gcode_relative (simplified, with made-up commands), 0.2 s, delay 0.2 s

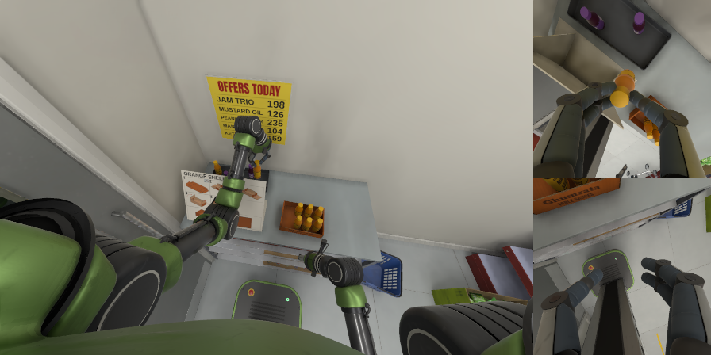R 264 -158 161, 15 -15 -98, -25 -96 11, 53, tips 0 -36 145, 12 34 147, -12 34 147. L 636 141 303, -3 18 -98, 52 -84 -17, 16, tips 0 17 145, 12 -16 146, -12 -16 146. Base. Camera 105 11 948, 57 9 -82, 16 -99 0

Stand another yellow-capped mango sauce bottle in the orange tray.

T1 G91 G1 X0.0 Y0.0 Z0.0 A0.0 B0.0 C0.0 S53.6
T2 G91 G1 X-17.8 Y-39.2 Z-12.7 A0.2 B0.0 C1.8 S1.1
